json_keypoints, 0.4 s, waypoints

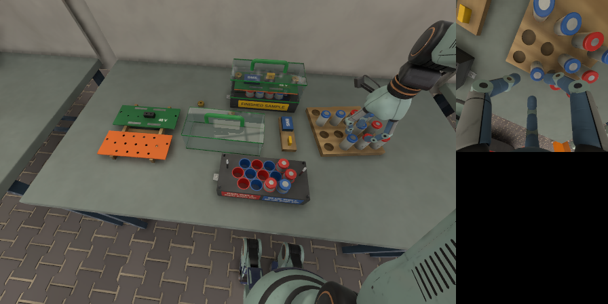R 430 -141 972, -1 1 -100, 14 -99 -1, 46, tips 0 -31 147, 26 15 147, -27 16 147. Base. Camera 45 218 1417, 50 6 -86, 12 -99 0
{"arm": {"points": [431.2, -142.5, 1092.1, 425.1, -109.0, 972.5, 434.6, -173.9, 971.8], "thumb": [0.0, -30.8, 146.7], "index": [26.2, 15.5, 146.8], "middle": [-27.0, 15.7, 146.8]}, "base": [0.0, 0.0, 0.000]}

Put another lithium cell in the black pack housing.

{"arm": {"points": [435.9, -149.7, 1067.0, 430.6, -117.0, 947.1, 440.7, -182.1, 947.0], "thumb": [0.0, -31.3, 146.7], "index": [26.1, 15.3, 146.9], "middle": [-27.5, 16.1, 146.9]}, "base": [0.0, 0.1, 0.000]}
